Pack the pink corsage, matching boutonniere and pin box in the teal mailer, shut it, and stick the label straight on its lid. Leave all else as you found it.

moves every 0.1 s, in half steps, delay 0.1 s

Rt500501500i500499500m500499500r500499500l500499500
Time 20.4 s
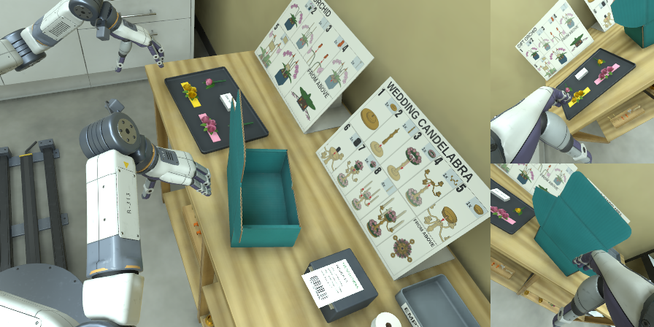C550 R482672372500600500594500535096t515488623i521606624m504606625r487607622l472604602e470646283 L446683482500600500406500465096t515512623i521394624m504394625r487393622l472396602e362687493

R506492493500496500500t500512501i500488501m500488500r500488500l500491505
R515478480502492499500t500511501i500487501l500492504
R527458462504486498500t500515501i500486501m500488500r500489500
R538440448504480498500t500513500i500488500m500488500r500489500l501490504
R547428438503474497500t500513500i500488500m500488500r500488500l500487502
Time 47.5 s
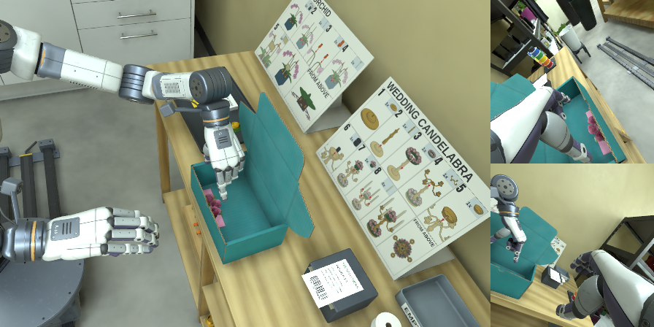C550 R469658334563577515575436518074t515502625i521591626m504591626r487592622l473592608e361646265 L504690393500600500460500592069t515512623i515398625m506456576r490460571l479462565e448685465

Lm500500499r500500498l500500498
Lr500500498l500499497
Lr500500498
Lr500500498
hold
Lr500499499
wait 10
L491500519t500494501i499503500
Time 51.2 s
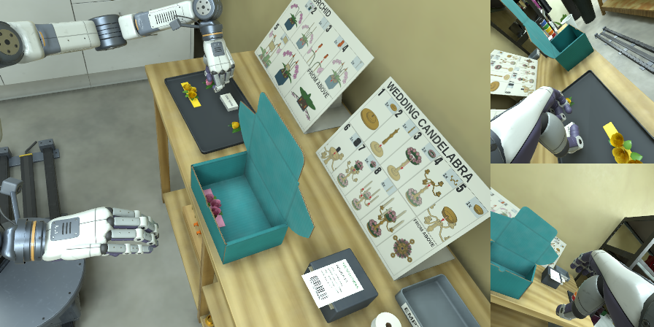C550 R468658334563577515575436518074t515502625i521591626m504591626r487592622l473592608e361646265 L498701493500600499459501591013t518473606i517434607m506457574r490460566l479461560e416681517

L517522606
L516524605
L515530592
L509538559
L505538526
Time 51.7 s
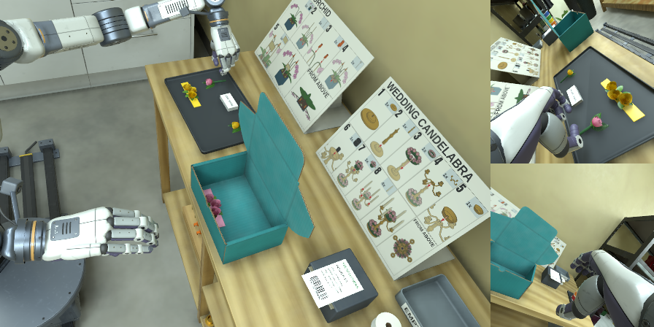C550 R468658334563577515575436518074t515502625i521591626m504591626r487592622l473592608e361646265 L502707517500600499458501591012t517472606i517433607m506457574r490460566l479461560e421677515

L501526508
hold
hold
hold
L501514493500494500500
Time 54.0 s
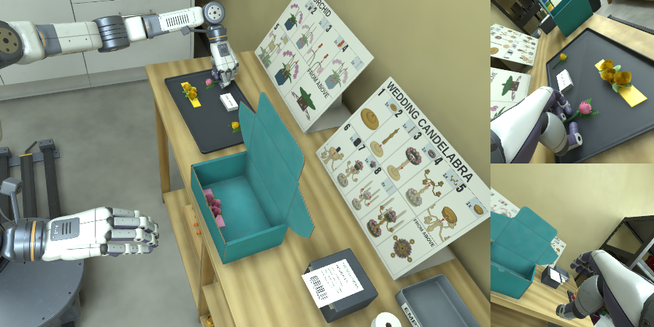C550 R468658334563577515575436517074t515502625i521591626m504591626r487592622l473592608e361646265 L502722518500600500453500588006t518468606i518437607m506457574r490460566l479461560e419682515

Lt500499500i500504500
Lt500498500i501505500
Lt500497500
Lt500497500i500504500
Lt500497500i500504500
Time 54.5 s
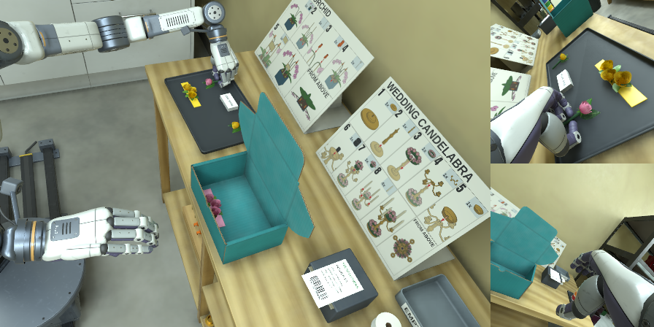C550 R468658334563577515575436517074t515502625i521591626m504591626r487592622l473592608e361646265 L502722518500600500453500588000t518465606i519444607m506457574r490460566l479461560e419682515

Lt500497500i500504500
Lt500501499i500500501
Lt500499498i500502499m500500499r500500499l500500499
Lt501498498i501502498m500500497r500500497l501500497
Lt501496498i501504498
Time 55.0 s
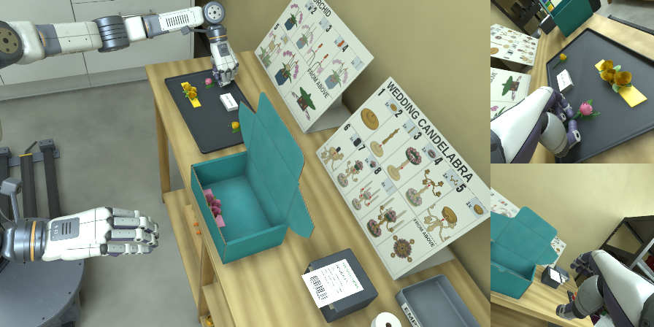C550 R468658334563577515575436517074t515502625i521591626m504591626r487592622l473592608e361646265 L502722518500600500453500588000t517464606i519445608m506457573r490460565l479461559e419682515

Lm500500497r500500497
Lt500497499m500500497r500500497l501500497
Lm500500497
Lm500500497r500500497
L500498500m500500497l500499498
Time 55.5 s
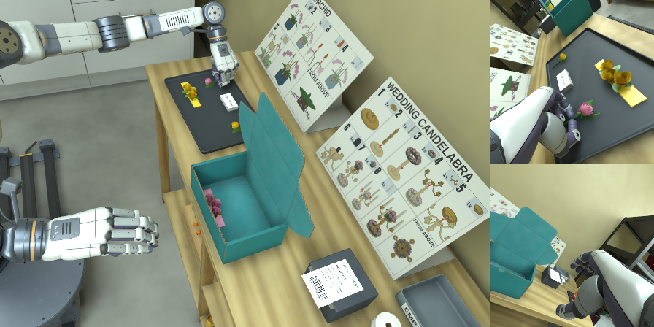C550 R468658334563577515575436518074t515502625i521591626m504591626r487592622l473592608e361646265 L502722518500600500453500588000t518463606i519447607m506457568r490460560l479461555e419682515

L500484500
L499466498m500499498r500499498
L498454486
L495454469m500499498l500499499
L494460442
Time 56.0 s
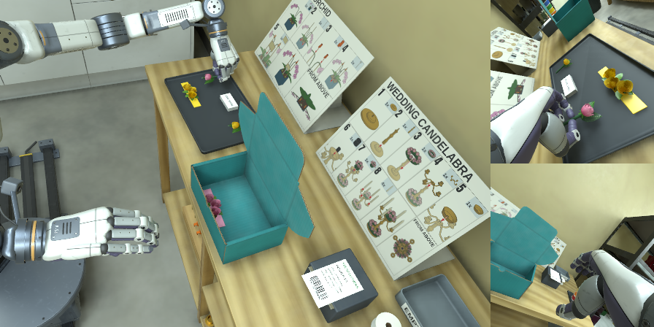C550 R468658334563577515575436518074t515502625i521591626m504591626r487592622l473592608e361646265 L502715516500600500453500588000t517463606i519447607m506456565r490459558l479460553e419681516

L490464415498502501500r499499499
L488468396
L486468390500504500500
L487468388
L488468389498502501500
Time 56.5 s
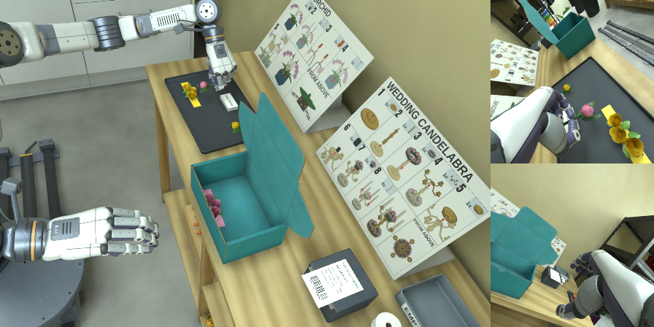C550 R469658334563577515575436518074t515502625i521591626m504591626r487592622l473592608e361646265 L499706493500600501455499589000t517463606i519447607m506455564r490459557l478459552e415684517

L487468392498502501500
L486468390498504501500
L487468388
L488468389498502501500
L489468391498504501500
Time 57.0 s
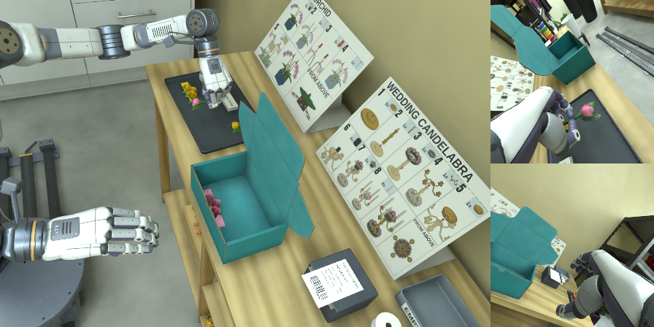C550 R468658334563577515575436518074t515502625i521591626m504591626r487592622l473592608e361646265 L496697461500600500457500590000t517463606i519447607m506455564r490459557l478459552e422688509

L489468391
L490468389
L493472387500502500500
L507478389
L523484389499502498500
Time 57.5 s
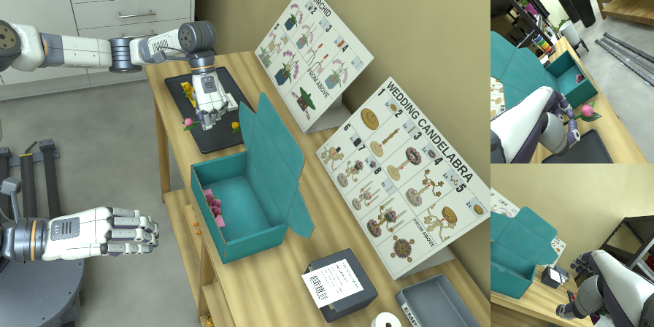C550 R468658334563577515575436518074t515502625i521591626m504591626r487592622l473592608e361646265 L494690432499600500459499591000t517463606i519447607m506455564r490459557l478459552e434689495

L540492392
L550498397
L556500400
L559502401
L561504401
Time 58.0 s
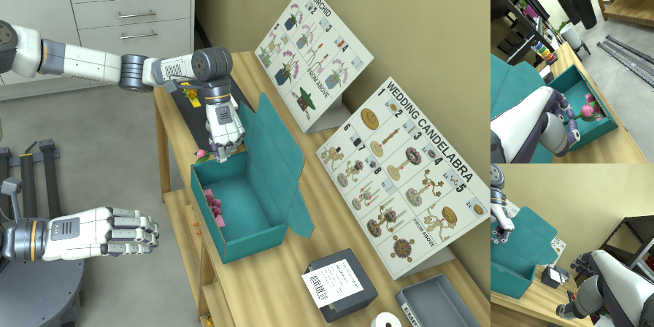C550 R469658334563577514575436518074t515502625i521591626m504591626r487592622l473592608e361646265 L505689408500600500460500591000t517463606i519447607m506455564r490459557l478459552e445686476

L562504402
L561504405
L555504412
L543504430
L531504451
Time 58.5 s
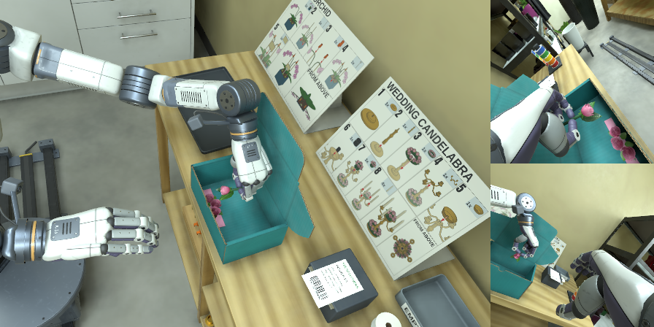C550 R469658334563577515575436517074t515502625i521591626m504591626r487592622l473592608e361646265 L520689383499600500460499592000t517463606i519447607m506455564r490459557l478459552e452676451

L518502477
Lt501497499r500499500
hold
L501502502
L500504500t501496499i500504498
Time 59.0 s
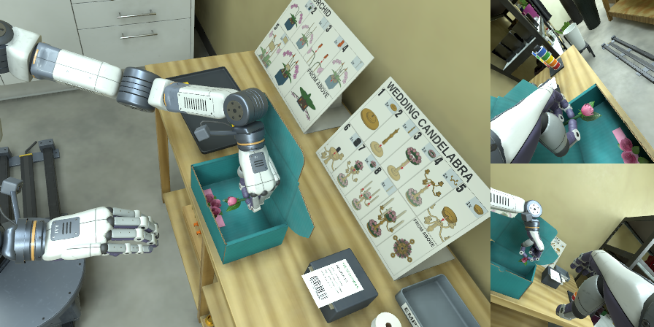C550 R469658334563577515575436518074t515502625i521591626m504591626r487592622l473592608e361646265 L523690379500600500460500591000t518463606i519447607m506455564r490458558l478459552e453671444

L497520499500502500500t501495498i500505497r500499499l500500499
L497538497i501505497m500500499
L497564499500502500500t501495498i501506497l500499499
L497584499r500500499
L498594501
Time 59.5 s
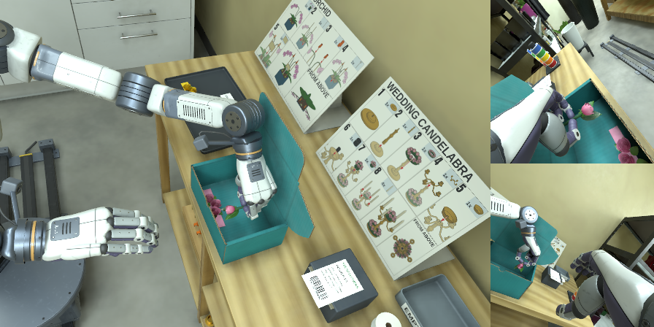C550 R468658334563577515575436518074t515502625i521591626m504591626r487592622l473592608e361646265 L522702378500600500461500592000t518463606i519447607m506455563r490457557l478458551e451679445

L500592500t501494498
L500576500
L499560498
L500542500
L500530500t501496498i501504497
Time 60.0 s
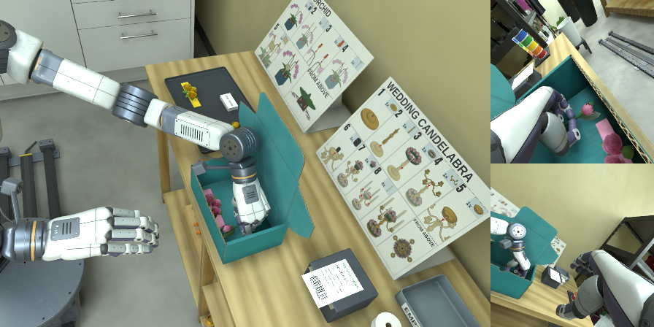C550 R469658334563577515575436518074t515502625i521591626m504591626r487592622l473592608e361646265 L522719378500600500461500592000t518462606i519447607m506455563r490457556l478458551e449686445

L500516500t500499499i500502499
L500506500t500501500i500499500
Lt500503500i500497500
Lt500505501i499495500
Lt500509499i499488499m500501505r500501502l501502502
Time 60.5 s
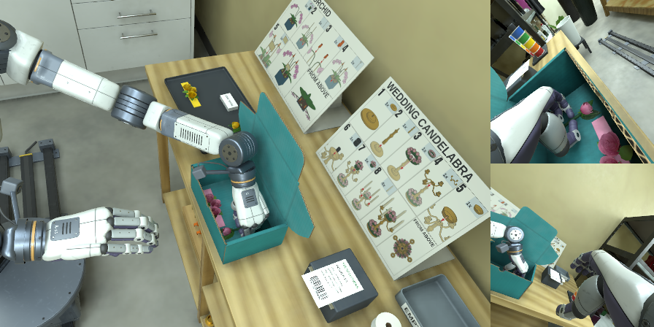C550 R468658334563577515575436518074t515502625i521591626m504591626r487592622l473592608e361646265 L522722378500600500461500592000t518465607i519444608m506455563r490457556l478458551e448688445

Lt500506501i499491500m500500506r500502506l500501503
Lt499503499m500500507r500501504l501502506
Lm500500506r500501503l500501503
Lt500499500m500501505r500500502l501502503
Ll501501503
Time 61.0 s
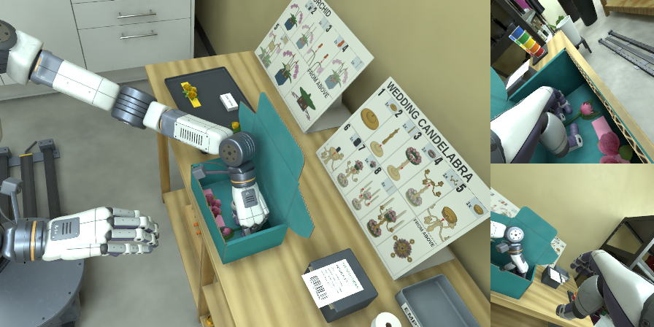C550 R468658334563577515575436518074t515502625i521591626m504591626r487592622l473592608e361646265 L522722378500600500461500592010t517471606i518435608m506456572r490459561l478461556e448688445

Lr500500502
Lr500500502l500500502
L500498500r500500502
L500486500r500500502
L500470500
L500454500
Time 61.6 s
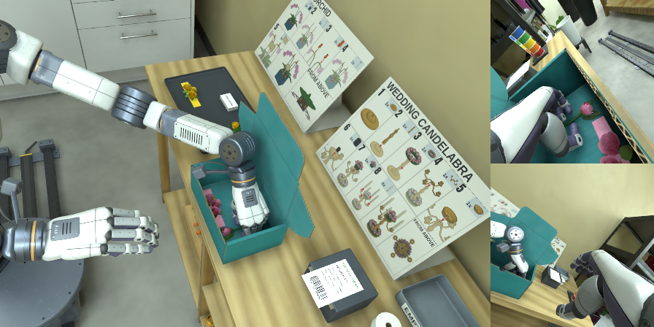C550 R469658334563577515575436518074t515502625i521591626m504591626r487592622l473592608e361646265 L522720378500600500461500592009t518470607i518435608m506457574r490459565l479461559e448687445

L500444500r500501501
L500424500
L500414500
L500408500
L500416500
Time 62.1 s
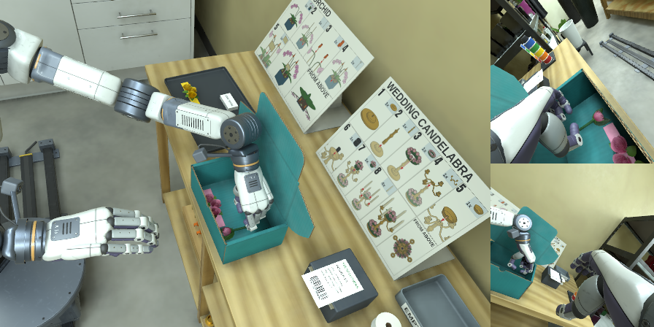C550 R469658334563577515575436518074t515502625i521591626m504591626r487592622l473592608e361646265 L522702378501600500461500592009t518470607i518435608m506457574r490460566l479461559e451678444

L500434500
L500456500
L500478500
hold
hold
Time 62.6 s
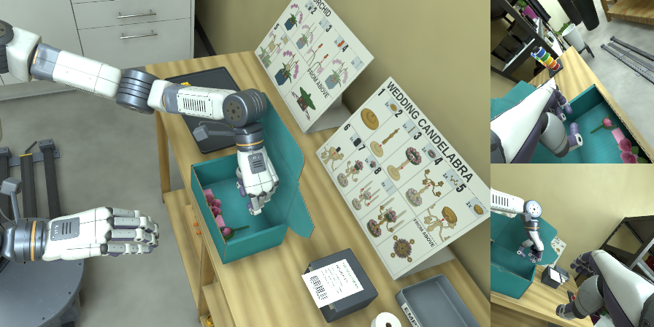C550 R468658334563577515575436518074t515502625i521591626m504591626r487592622l473592608e361646265 L522690378500600500461500592009t518470607i518435608m506457574r490460566l479461559e453672443

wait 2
Lt500501501i499499502m500500501
Lt500507509i499491511m499499512r500501505l501500502
Lt501520516i498476517m498487534r499498526l502504512
Lt500533516i501466514m497456548r496472551l499490539
Lt500532509i502470505m498442539r497441550l494459547
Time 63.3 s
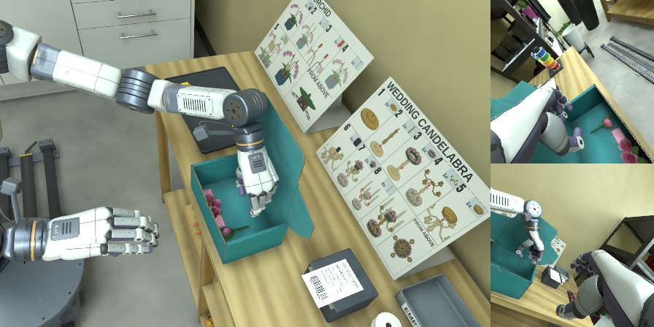C550 R469658334563577515575436518074t515502625i521591626m504591626r487592622l473592608e361646265 L522690378500600500461500592031t518482619i516419623m505453597r490462582l480464566e453672443

Lt498524501m499449518r498441530l489437531
Lt497511498i504493499m501477502r500457506l494447508
Lm501490499r501482498l498471495
Lt498502499r500491498l502490496
Ll501494497
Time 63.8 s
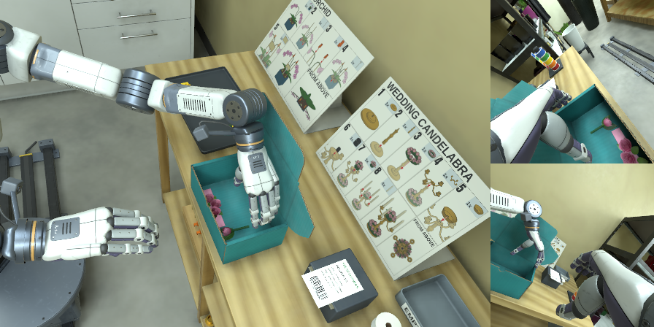C550 R469658334563577515575436518074t515502625i521591626m504591626r487592622l473592608e361646265 L522690378500600500461500592096t516511623i521394624m504396625r487396622l472400605e453672443

Ll500496498
L495500509t500490501i500511501m500510500r500511500l500504502e503500516
L483498525t500493502i500505501m500501500r500506500l500503502e500514535
L470498551t500488502i500503501m500502500r500506500l500504502
L456498572t500498500i500501500m499500500r500503500l500503501
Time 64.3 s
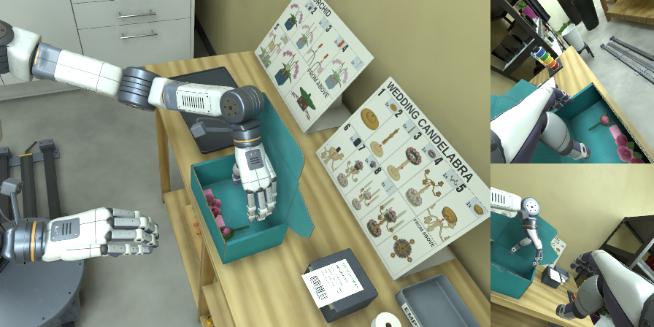C550 R469658334563577515575436517074t515502625i521591626m504591626r487592622l473592608e361646265 L519689383501600500461500592091t515504625i521400625m504397625r487400622l472401605e452676450

L447498587t500495501i500505501m500504500r500504500
L441498594t500500499i500504500m500504500l500500501
L441498594i500502500m500505500l500500501
L441498594t500499500i500499500m500501500
L439496595t500493501i500503500m500502500
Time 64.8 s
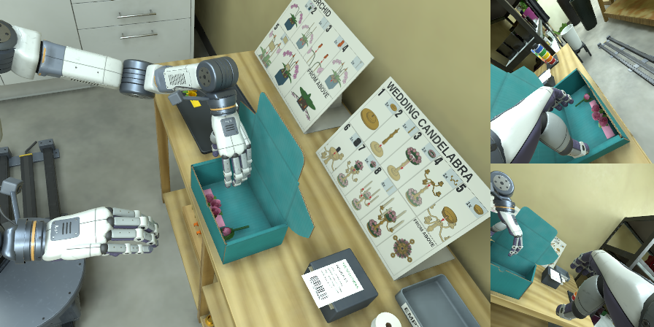C550 R468658334563577515575436518074t515502625i521591626m504591626r487592622l473592608e361646265 L506689404501600500461501592082t515501624i521404626m504403625r487404622l472403606e447685469

L438496596t500501500i500501500m500502500
L442498596m500502500
L447500598
L461502603
L478508608
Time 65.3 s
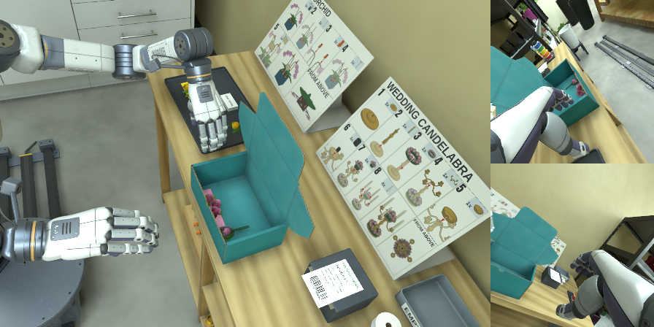C550 R469658334563577515575436518074t515502625i521591626m504591626r487592622l473592608e361646265 L491689429501600500461501592081t515501624i521405626m504405625r487404622l472404606e436689492

L502514608
L523520606
L537522602
L542524599
L545524600
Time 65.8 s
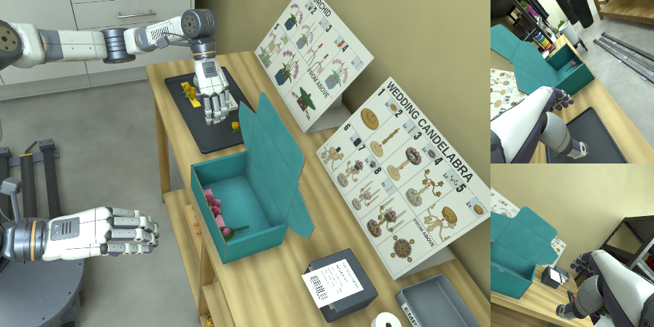C550 R469658334563577515575436517074t515502625i521591626m504591626r487592622l473592608e361646265 L496693459500600500461501592082t515502624i521405626m504405625r487404622l472404606e424686508

L546526598
L548524601
L546524598
L543526597
L541532591
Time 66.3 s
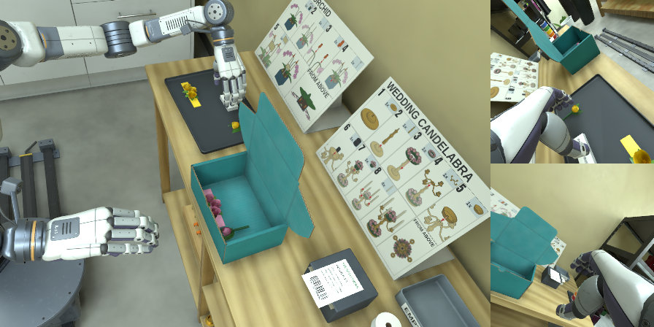C550 R468658334563577515575436517074t515502625i521591626m504591626r487592622l473592608e361646265 L507700485500600499461501592082t515502624i521405626m504405625r487404622l472404606e426682509

L531536569
L520540539
L508532514
L502516504
hold
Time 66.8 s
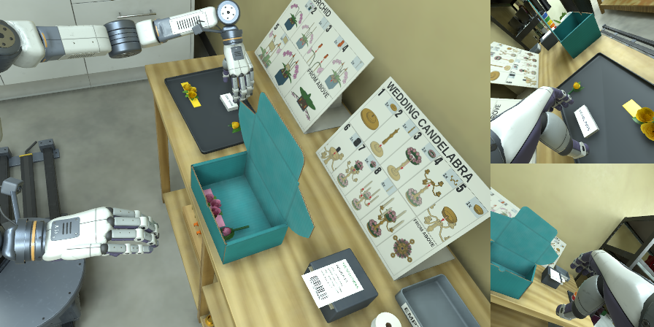C550 R469658334563577515575436518074t515502625i521591626m504591626r487592622l473592608e361646265 L512708495500600500461500592082t515502624i521405626m504405625r487404622l472404606e429680506

hold
hold
L498512495501498502500
L495524489501494502500
L495532489500492500500
L497534493500494500500t500495500i500503500m500505500r500505500l500511503
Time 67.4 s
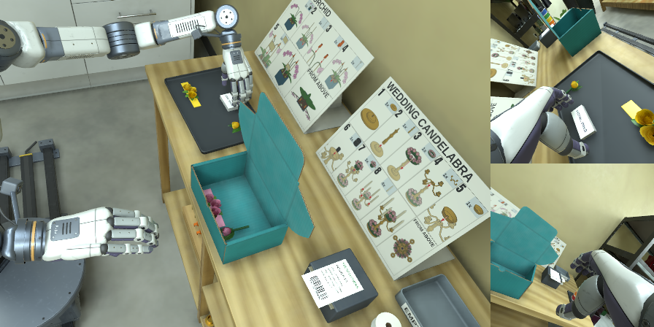C550 R469658334563577515575436518074t515502625i521591626m504591626r487592622l473592608e361646265 L511712494500600500458500591082t515502624i521405626m504405625r487404622l472404606e427683507

L498532496l500513503
L499528498t500495500m500505500r500505500
L500516500t500495500i500503500m500505500r500505500l500506500
Lt500495500m500505500r500505500l500505500
Lt500495500i500503500m500505500r500505500l500505500
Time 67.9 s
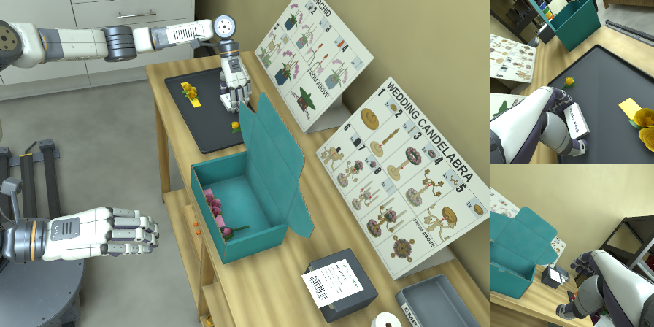C550 R468658334563577515575436518074t515502625i521591626m504591626r487592622l473592608e361646265 L511717493499600500457500590069t515494624i521410626m504412625r487412622l472419609e426685507

Lt500495500i500503500m500505500r500505500l500505500
Lt500495500m500505500r500505500l500505500
Lt499500500i500503500m500501500r500505500l500505500
Li500503500r500505500l500505500
Lm500499500r500505500l500505500
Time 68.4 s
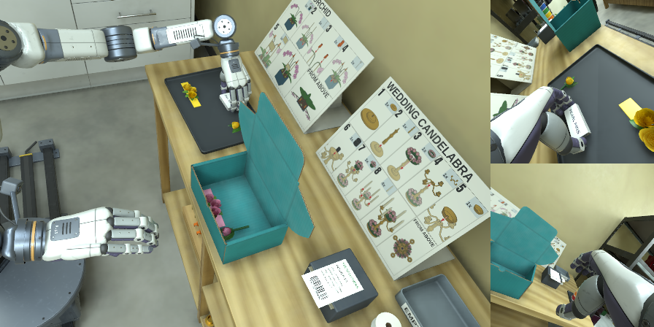C550 R468658334563577515575436518074t515502625i521591626m504591626r487592622l473592608e361646265 L511717493499600500457500590063t515492624i521414626m504414625r487419622l472426609e426685507

Li500503500r500505500l500505500
Li500503500r500505500l500505500
Lt500498500i500499500m500501500r500496500l500493501
Lt501493500i500501500m500502500r500495500l500486500
Lt501488500i500503500m500503500
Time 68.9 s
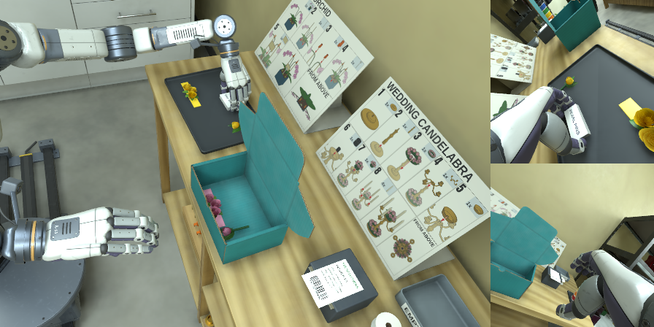C550 R468658334563577515575436518074t515502625i521591626m504591626r487592622l473592608e361646265 L511717493499600500457500590064t515493624i521414626m504414625r487422622l472427610e426685507

Lt501487500i500506500m500504500
Lt500489500
L500498500t500489499i500508499m500506499r500501500l500501500
L500484500
L499468498
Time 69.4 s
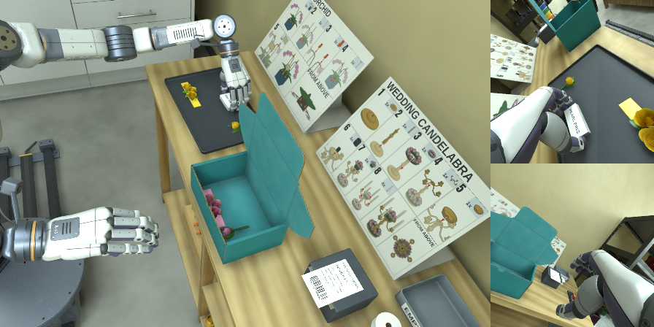C550 R469658334563577515575436518074t515502625i521591626m504591626r487592622l473592608e361646265 L511716493499600500457500590060t515490625i521415625m504415625r487420622l472418609e426685507

L497456488
L491454475
L485458452
L476464427500502500500
L473468409
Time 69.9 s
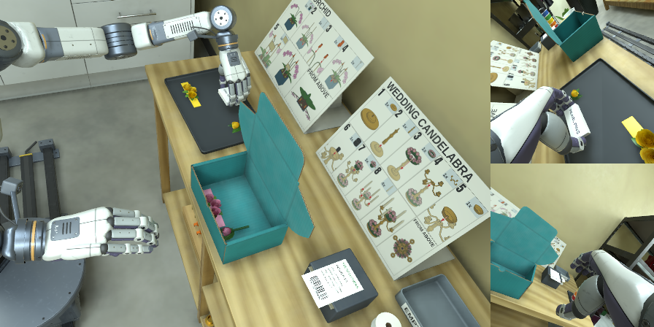C550 R469658334563577515575436518074t515502625i521591626m504591626r487592622l473592608e361646265 L509707486500600501457499590060t515490624i521415625m504415625r487420622l472418609e426684508

L469468400498502501500
L469468400498502501500
L469468400
L470466399500504500500
L469466400
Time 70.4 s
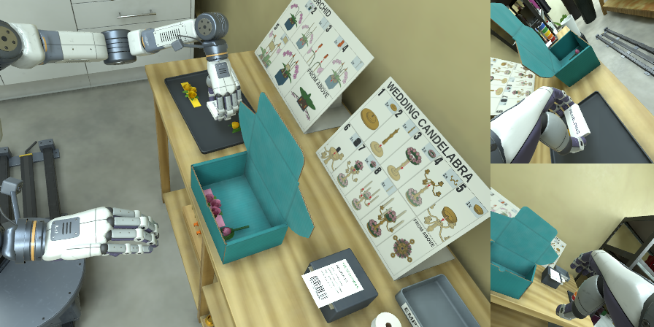C550 R469658334563577515575436518074t515502625i521591626m504591626r487592622l473592608e361646265 L500697458500600501459499591060t515490624i521415625m504415625r487420622l472419609e427688505

L470466398
L472468399498502501500
L482472396
L497476394
L518484398
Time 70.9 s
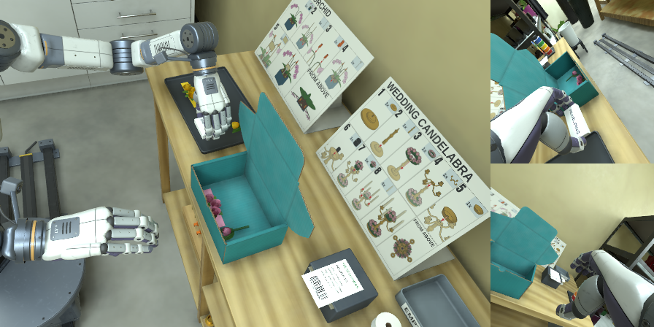C550 R468658334563577515575436518074t515502625i521591626m504591626r487592622l473592608e361646265 L495689431500600500460499592060t515490624i521415625m504415625r487420622l472419609e435689493

L537492400
L553500404
L560504410
L562506413499502498500
L558506419
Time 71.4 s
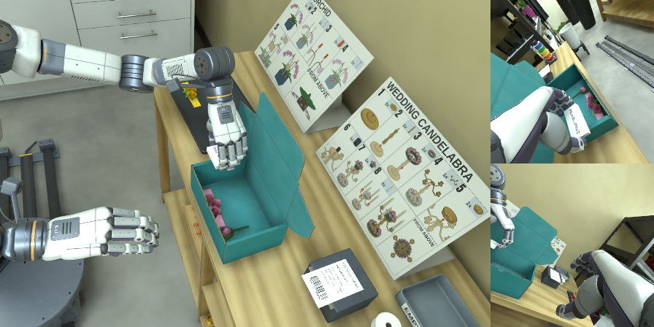C550 R469658334563577514575436518074t515502625i521591626m504591626r487592622l473592608e361646265 L507689407499600500461499592060t515490624i521415625m504415625r487420622l472419609e447684471

L547504438
L531502457
L517502479
hold
hold
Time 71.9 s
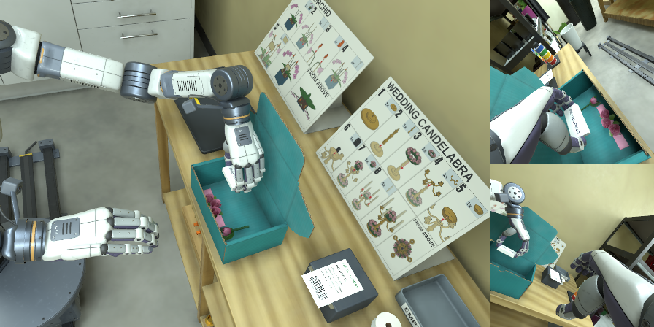C550 R469658334563577515575436518074t515502625i521591626m504591626r487592622l473592608e361646265 L515690396499600500461500592060t515490624i521415625m504415625r487420622l472419609e450680461

hold
hold
hold
L501516502500498500500
L503534503
L503558503500498500500
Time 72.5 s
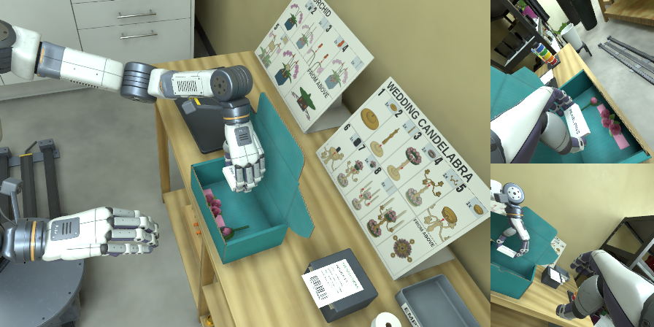C550 R468658334563577515575436517074t515502625i521591626m504591626r487592622l473592608e361646265 L515692397500600500460500592060t515490624i521415625m504415625r487420622l472419609e450682462

L501574502
L500582500
L500578500
L500564500
L500548500
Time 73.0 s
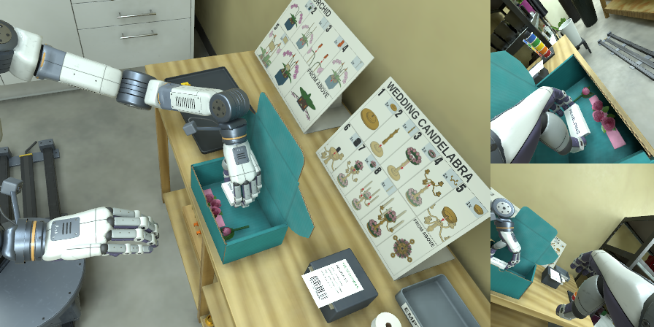C550 R469658334563577515575436518074t515502625i521591626m504591626r487592622l473592608e361646265 L515710397500600500460500592060t515490624i521415625m504415625r487420622l472419609e445692463

L500534500
L498526501t500491500i500504501m500503500
L498516501t500497500i500501500m500501500
L500504500t500501500i500499500m500499500r500499500l500499500
Lt500503500i500497500m500497500r500496500l500496500
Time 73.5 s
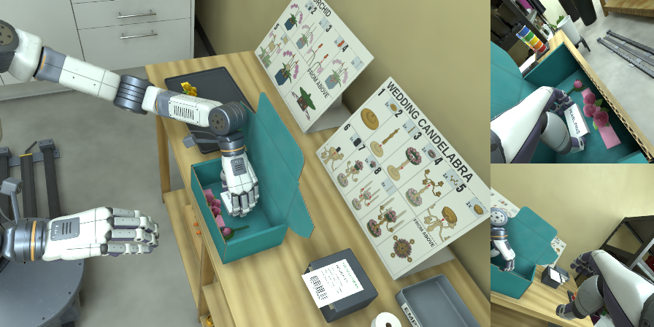C550 R469658334563577515575436518074t515502625i521591626m504591626r487592622l473592608e361646265 L515718397500600500460500592061t515490624i521415626m504415625r487420622l472419609e444694464

Lt500505500i500495500m500495500r500494500l501497500
Lt500508500i500493500m500492500r500488500l501491499
Lt500506500i500496500m500495500
Lm500498500
Ll500497499
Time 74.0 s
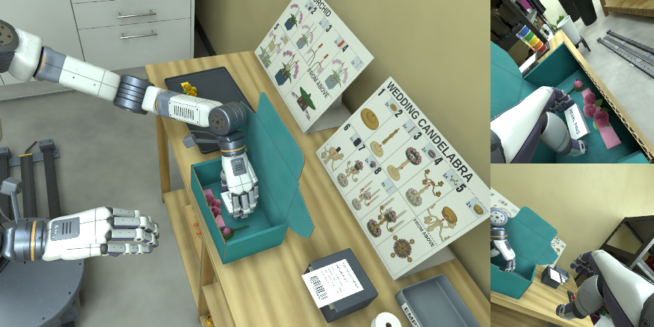C550 R469658334563577515575436518074t515502625i521591626m504591626r487592622l473592608e361646265 L515717397500600500460500592076t515499625i521408625m504407625r487408622l473408608e444694464

hold
hold
L500484500
L500466500
L500448500
L500436500
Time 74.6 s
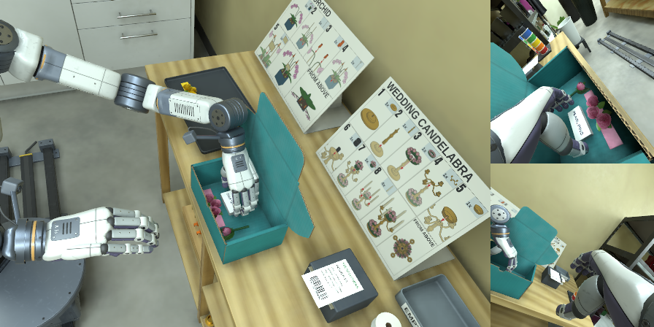C550 R469658334563577515575436518074t515502625i521591626m504591626r487592622l473592608e361646265 L515713397500600500460500592077t515499624i521408626m504407625r487407622l473406608e445693464

L502418499
L499408503
L486412517500508500500
L470430535501518502500
L455464555501526502500
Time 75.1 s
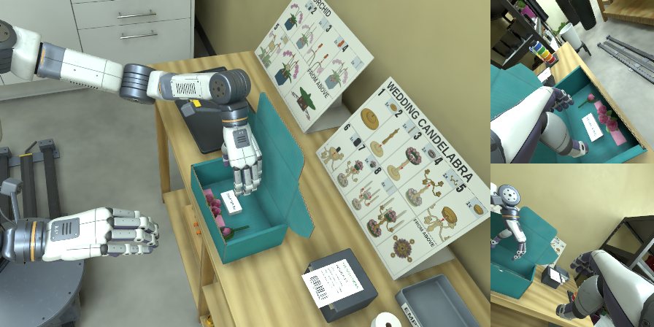C550 R468658334563577515575436517074t515502625i521591626m504591626r487592622l473592608e361646265 L512690400500600500465500594077t515499624i521408626m504407625r487407622l473406608e449683464

L445490568500532500500e484508562
L442506572500534500500
L443506569501532502500
L454504554501526502500
L469504538501520502500
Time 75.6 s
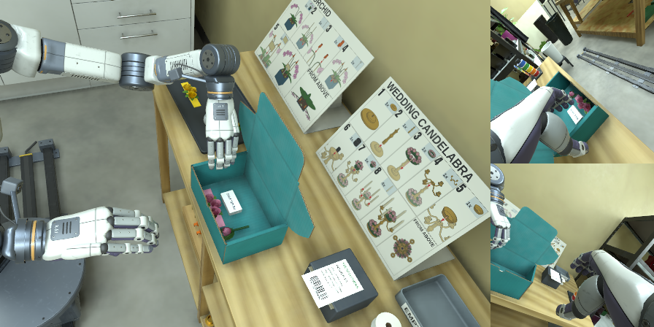C550 R468658334563577515575436518074t515502625i521591626m504591626r487592622l473592608e361646265 L499689416500600500490500599077t515499624i521408626m504407625r487407622l473406608e445685477

L485504520
hold
hold
hold
B502498503
B507491513
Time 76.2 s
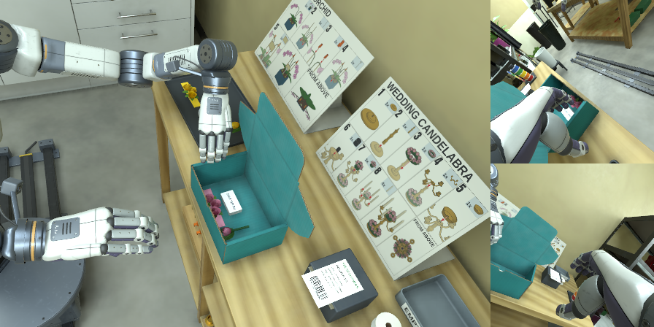C550 R469658334563577515575436517074t515502625i521591626m504591626r487592622l473592608e361646265 L496690420500600501496499600077t515499624i521408626m504407625r487407622l473406608e443686481

L500500500 B516481527
L501500497500500500500 B524470542
B530461553
L502502495 B534454562
B534448568
